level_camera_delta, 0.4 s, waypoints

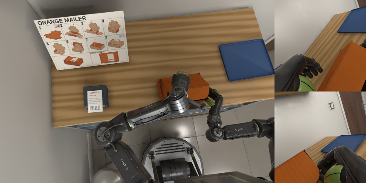R 357 916 233, -42 44 79, 80 -22 55, 0, tips 15 41 125, 21 58 126, 4 53 125, -12 47 121, -27 51 109. L 211 841 233, 3 100 9, -35 9 -93, 58, tips 14 -10 124, 21 -82 125, 4 -82 126, -13 -82 122, -27 -85 109. Base. Camera 1026, 1 97 24, 100 -1 0

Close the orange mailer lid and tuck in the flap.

R500501500500499500500t500503499i500497499m500498499r500500500l500500500 L515518487500500500498t500497500i500499500r500500500l500501500 B500500500
